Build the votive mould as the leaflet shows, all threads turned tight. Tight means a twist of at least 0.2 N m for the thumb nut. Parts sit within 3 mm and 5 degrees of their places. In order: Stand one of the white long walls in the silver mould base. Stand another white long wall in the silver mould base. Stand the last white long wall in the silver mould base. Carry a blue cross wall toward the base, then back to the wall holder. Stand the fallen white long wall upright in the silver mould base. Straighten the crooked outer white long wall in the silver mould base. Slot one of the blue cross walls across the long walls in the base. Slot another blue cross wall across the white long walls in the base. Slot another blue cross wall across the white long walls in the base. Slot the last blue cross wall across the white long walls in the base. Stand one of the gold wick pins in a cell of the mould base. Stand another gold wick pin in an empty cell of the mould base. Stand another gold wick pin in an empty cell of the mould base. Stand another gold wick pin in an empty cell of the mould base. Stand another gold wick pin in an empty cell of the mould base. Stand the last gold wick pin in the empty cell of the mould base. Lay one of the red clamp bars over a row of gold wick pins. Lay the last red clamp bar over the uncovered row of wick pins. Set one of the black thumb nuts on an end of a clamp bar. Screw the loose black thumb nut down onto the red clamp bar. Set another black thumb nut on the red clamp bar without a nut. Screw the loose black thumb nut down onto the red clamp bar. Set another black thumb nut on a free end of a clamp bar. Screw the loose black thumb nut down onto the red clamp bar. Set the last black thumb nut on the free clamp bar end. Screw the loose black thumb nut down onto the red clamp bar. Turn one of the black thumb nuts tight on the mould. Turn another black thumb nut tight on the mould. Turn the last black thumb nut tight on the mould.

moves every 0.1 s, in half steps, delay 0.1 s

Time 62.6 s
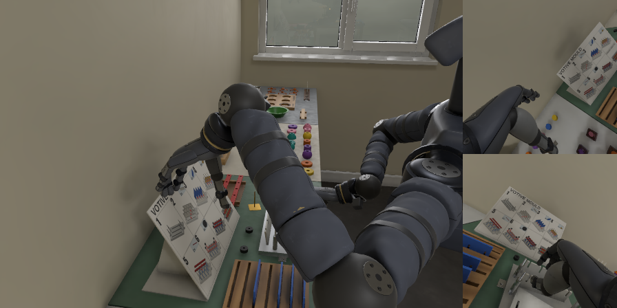C524 R553671515447584507420447529013t515527624i515566625m506544574r490540566l479539560e639625574 L483594418500600500585500447096t515512623i521394624m504394625r487393622l472396602e534584342

R559554566520512525500e565512495
R552564555518512524500e546520488
R535570536516510521500e518536478
R519570518513508518500e497546473
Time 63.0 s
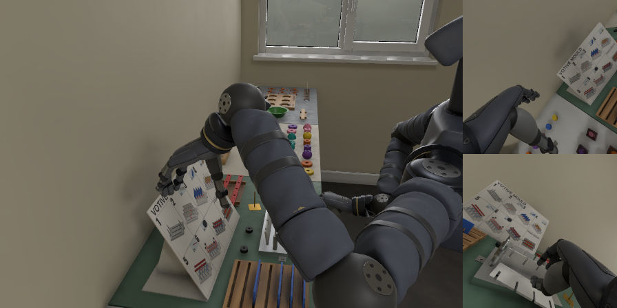C524 R565683529435572522433431527013t515527624i515566625m506544574r490540566l479539560e649629572 L483594418500600500585500447096t515512623i521394624m504394625r487393622l472396602e534584342

R507556505508506509500e489538475
R501536501
R500518500
R500506500500500500500
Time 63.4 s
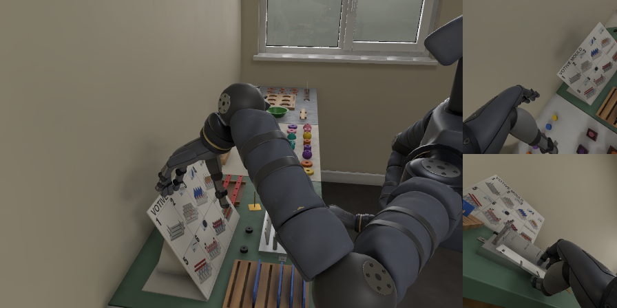C524 R566693530431567528438426526013t515527624i515566625m506544574r490540566l479539560e648635569 L482594418500600500585500447096t515512623i521394624m504394625r487393622l472396602e534584341

hold
hold
R496500501t500503500i500497500
R494500502501498499500m500500499r500500499l500500499
